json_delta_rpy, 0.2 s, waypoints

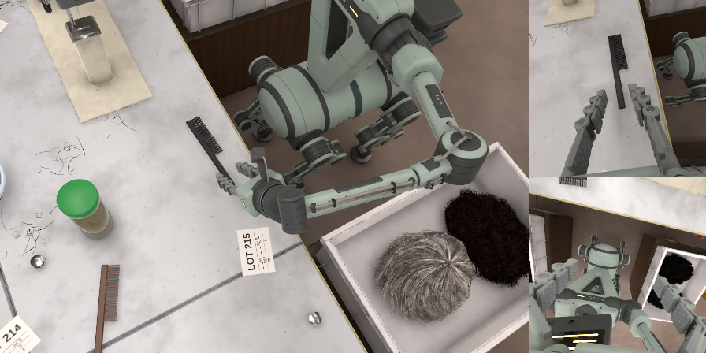R 401 -74 1126, 0 0 -100, 0 -100 0, 116. L 586 289 815, 7 -70 -71, -100 -10 0, 38. Camera 803 621 1676, -29 -31 -90, -87 48 11

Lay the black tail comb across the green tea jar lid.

{"right": {"position": {"x": 0.3, "y": 0.2, "z": -0.1}}, "left": {"position": {"x": 0.2, "y": -0.3, "z": -24.8}}}
